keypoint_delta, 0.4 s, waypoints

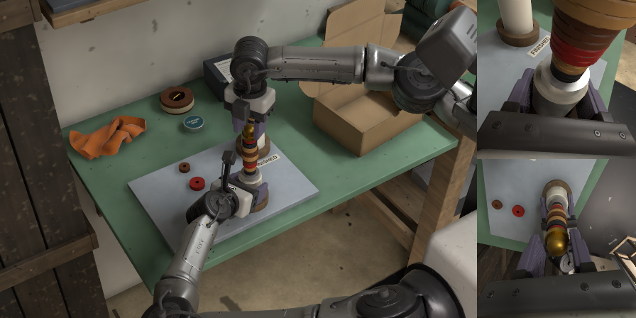R 12 950 1083, 0 100 0, 87 0 -49, 37. L 12 1128 1082, 52 34 78, 83 0 -55, 58. Base. Camera 1989, -1 69 72, 100 1 0

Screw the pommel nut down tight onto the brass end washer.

R500500501496500453505500545 L500500500492500505508500495 B500500500
